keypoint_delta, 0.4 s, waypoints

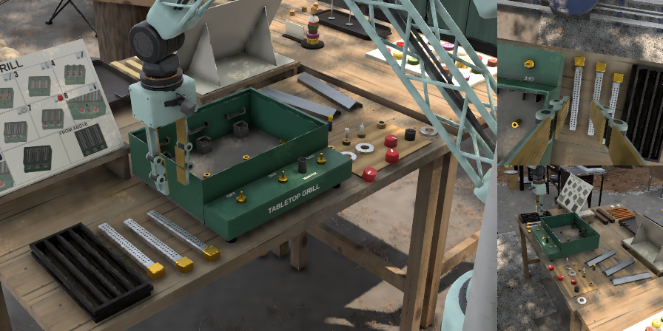R -186 866 1398, 2 100 1, -75 2 -66, 44. Base. Camera 1043, -1 51 86, 100 2 0

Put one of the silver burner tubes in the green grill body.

R457582478496502498496500498
